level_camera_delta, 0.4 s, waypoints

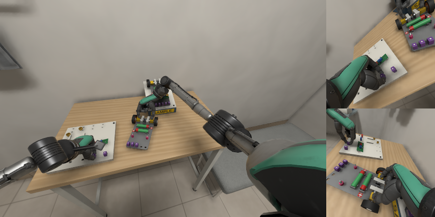R -83 445 472, -5 94 -33, -99 -1 13, 36, tips 16 11 124, 15 82 126, 6 43 75, -10 40 66, -21 39 59. L -274 461 253, 0 100 1, 24 1 -97, 0, tips 15 -35 124, 17 -58 126, 7 -43 71, -10 -40 63, -21 -39 57. Base. Head -24 34. Camera 1346, 2 63 78, 100 -4 0

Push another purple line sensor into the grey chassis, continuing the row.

R500510499500500501497t496503500i500501500m500500500r500501500l500500500 L500501501500500500499t503477490i504526488m500500496r500500496l501499497 B500500500 E501500
